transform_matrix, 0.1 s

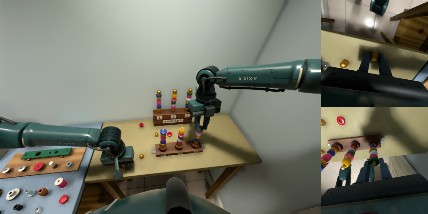R 455 -122 939, -20 -7 -98, 34 -94 0, 26. L 322 190 794, 0 0 -100, -21 98 0, 23. Base. Camera 113 9 1329, 75 8 -65, 11 -99 0
right matrix: 0.920 0.340 -0.195 0.455 0.333 -0.940 -0.067 -0.122 -0.206 -0.003 -0.978 0.939; gripper: 0.026
left matrix: -0.977 -0.214 0.002 0.322 -0.214 0.977 0.000 0.190 -0.002 0.000 -1.000 0.794; gripper: 0.023
base: 0.000 0.000 0.000

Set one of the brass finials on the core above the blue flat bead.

right matrix: 0.920 0.340 -0.194 0.454 0.333 -0.940 -0.067 -0.122 -0.205 -0.003 -0.979 0.940; gripper: 0.040
left gripper: 0.000
